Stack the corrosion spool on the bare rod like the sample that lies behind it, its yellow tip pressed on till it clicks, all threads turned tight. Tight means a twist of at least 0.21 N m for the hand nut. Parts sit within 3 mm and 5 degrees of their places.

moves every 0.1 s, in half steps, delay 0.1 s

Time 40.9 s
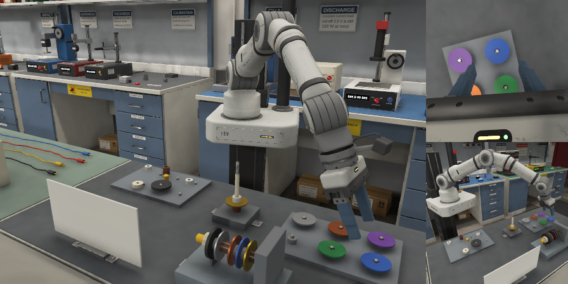C519 R574599395533591474437501423069e542512496

R529542475
R514520487
hold
hold
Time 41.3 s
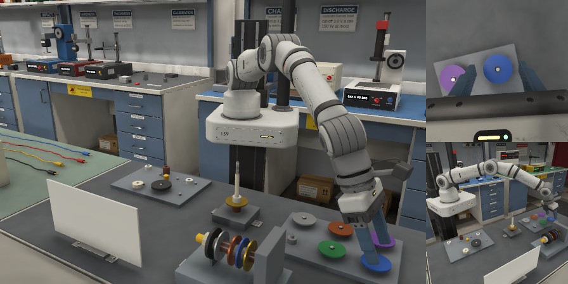C519 R579604391532591474437500422069e544521494

hold
hold
hold
R498514502
R497528503
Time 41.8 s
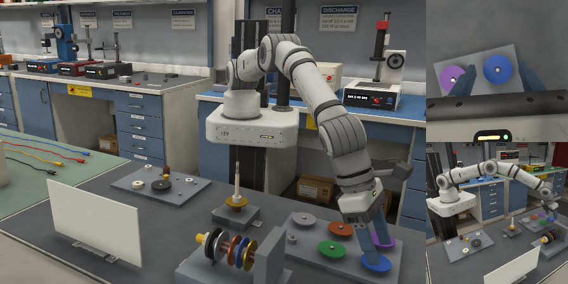C519 R578605392533591473437500422069e544521494

R497536503
R498530500
R498518502
R500506500
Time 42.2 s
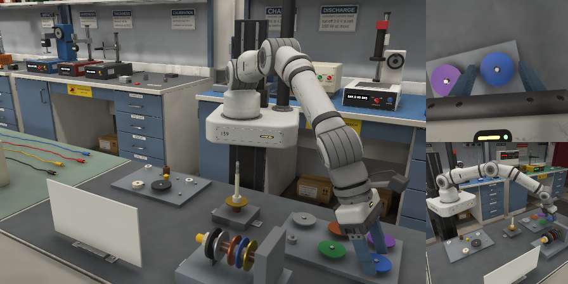C519 R578611392533591474437500422069e544524493

hold
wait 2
R500498500500500500479
hold
hold
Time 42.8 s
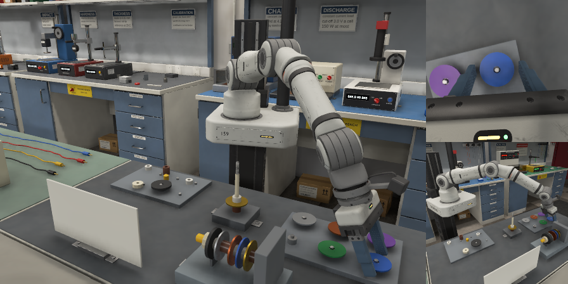C519 R578611392533591474437500422065e544524493

hold
hold
R500500502
R500492502
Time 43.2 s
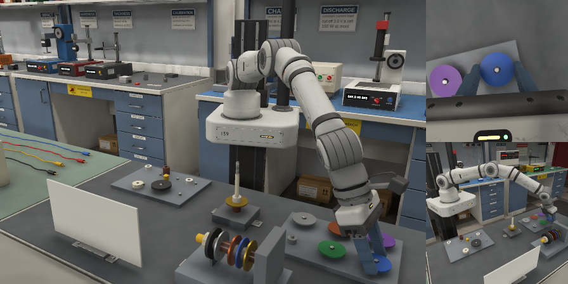C519 R578611392533591473437500422054e544524493

R500478500
R493454506
R479432517
R458428534500504500500
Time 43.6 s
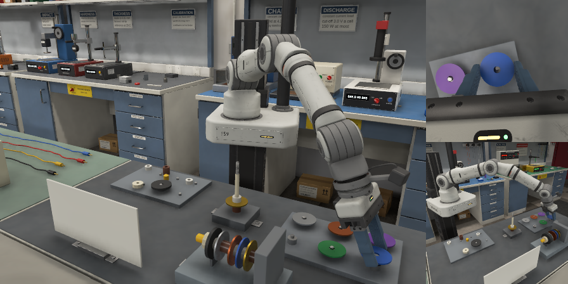C519 R576603393533591473437500422054e543517495

R439440548500506500500
R425454559502508500500
R420460564502508500500
R418460567500508500500
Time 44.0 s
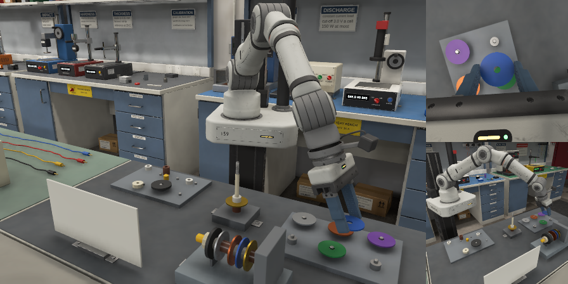C519 R562593404532591472433500426054e536497503

R418462567500508500500
R420462564502508500500
R420464564502508500500
R420462564500508502500
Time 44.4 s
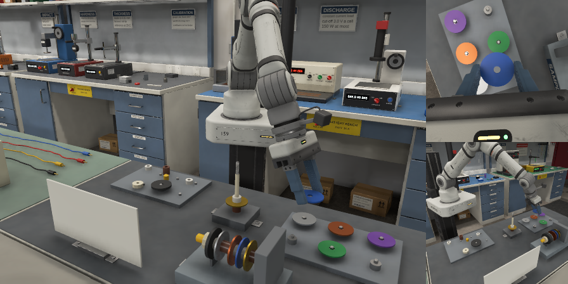C519 R546585417530590470429500430054e528483513

R418462565500508502500
R418464565500508500500
R418468565502508500500
R418474565502508500500
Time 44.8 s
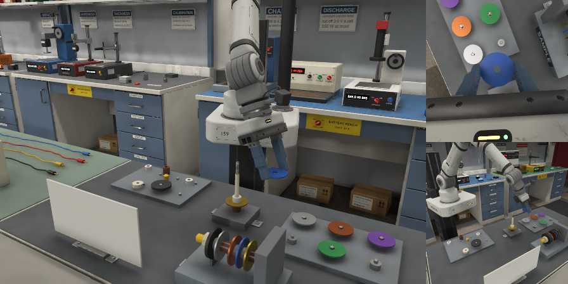C519 R529578430528590468425500434054e521472525

R420486564
R432496556500504500500
R449502540
R472502522500502502500
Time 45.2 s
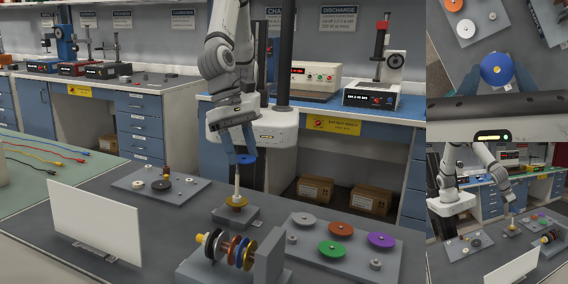C519 R515577441527590467423500436054e515467532

R488502509
hold
hold
R502510500
R502520500
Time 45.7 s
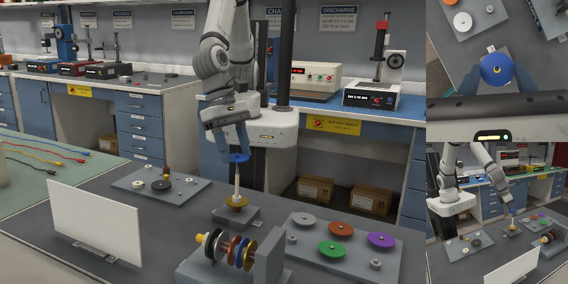C519 R514577442527591467423500437054e515466533

R502534500
R500542500
R500558500
R500572500
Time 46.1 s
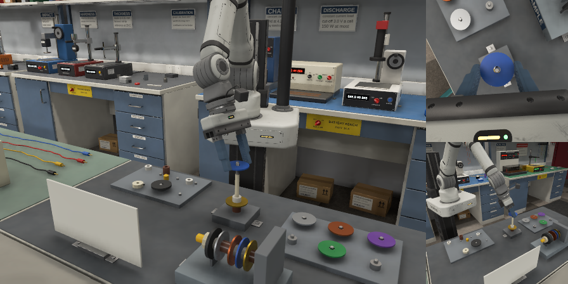C519 R514584442527591467423500437054e514470528

R500578502
R500572502
R500552502
R498532500
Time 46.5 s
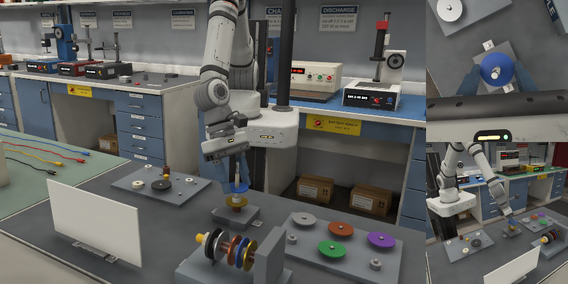C519 R514600442527591467423500437054e512477521

hold
R500502500
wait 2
R500502500500500500510
hold
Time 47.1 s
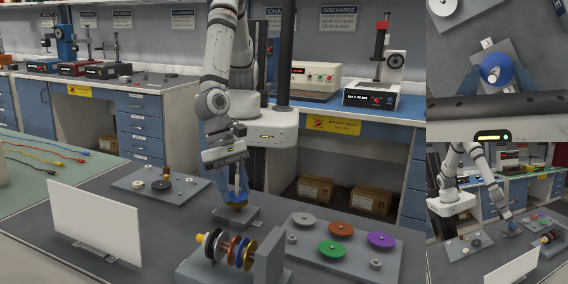C519 R514602442527591467423500437054e512478520

hold
hold
hold
hold
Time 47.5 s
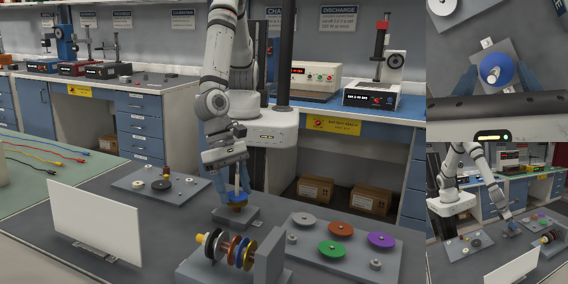C519 R514602442527591467423500437064e512478520

R497492505
R491480514
R476460530
R459442548
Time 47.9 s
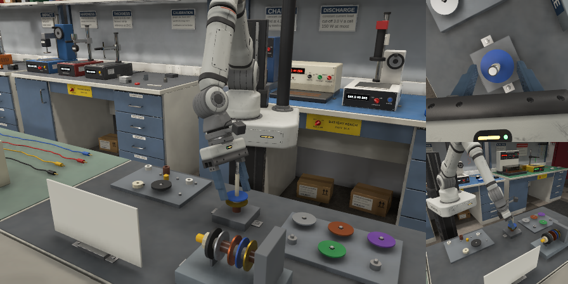C519 R512599445527591467423500437064e511475523

R444444563500504500500
R433468576500510500500
R426496582502516500500
R420514583502520500500
